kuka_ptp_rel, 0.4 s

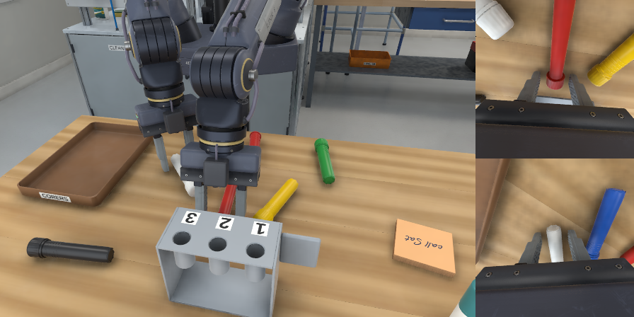R joints -25 65 -15 78 -7 37 -7, 565 -29 16, 11 7 -99, -50 87 0, 42. L joints -11 79 -5 41 -22 47 16, 725 74 17, 30 -2 -95, 8 100 0, 46. Torso joints 533. Camera 1077 134 389, -81 -7 -58, -7 100 -2

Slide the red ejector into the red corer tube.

L: PTP_REL {A1 0.14, A2 0.25, A3 0.18, A4 -0.63, A5 0.12, A6 0.48, A7 -0.28}
L: GRIP(0.0)
